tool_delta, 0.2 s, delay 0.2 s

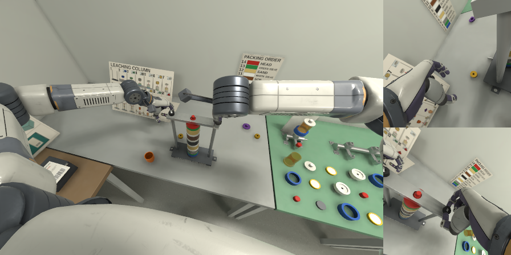R 92 369 324, 2 100 2, 25 -2 97, 8, tips 18 30 107, 18 62 108, 7 45 64, -10 42 58, -22 41 52. L -137 512 482, 0 100 -1, -75 -1 -66, 60, tips 15 -10 124, 23 -85 125, 6 -84 125, -10 -40 66, -21 -39 60. Base. Head 15 51. Camera 655, 0 78 63, 100 0 0

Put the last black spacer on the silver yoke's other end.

R500500511500500500496t499501499i501496498m500500500r500500500l500500500 L532469569500499534488t500491500i500507500m500506500r500500498l500500498 B500500500
